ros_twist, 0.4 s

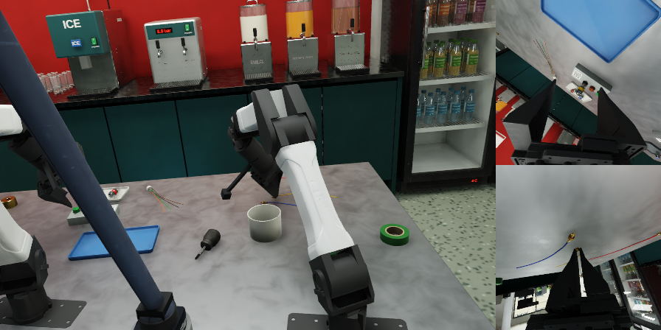R 521 -128 18, 41 -46 -79, 79 61 6, 7. L 322 321 121, 54 -17 -82, -37 83 -42, 75. Camera -445 -266 527, 90 19 -39, 17 -98 -9

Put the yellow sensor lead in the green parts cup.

right_twist: {linear: {x: -0.084, y: -0.023, z: 0.146}, angular: {x: 0.30, y: -0.28, z: -0.02}}
right_gripper: {position: 0.000}
left_twist: {linear: {x: 0.000, y: 0.000, z: 0.000}, angular: {x: 0.00, y: 0.00, z: 0.00}}
left_gripper: {position: 0.075}
